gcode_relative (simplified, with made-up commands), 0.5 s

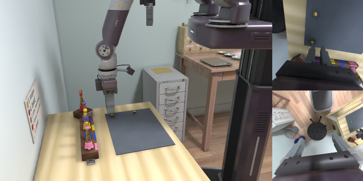R 321 -138 331, 0 0 -100, 0 100 0, 94. L 457 228 55, 0 0 -100, -33 94 1, 20. Base. Camera 285 980 431, 9 -92 -37, -100 -9 -2

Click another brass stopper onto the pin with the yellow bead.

T2 G91 G1 X-0.6 Y-19.9 Z-9.2
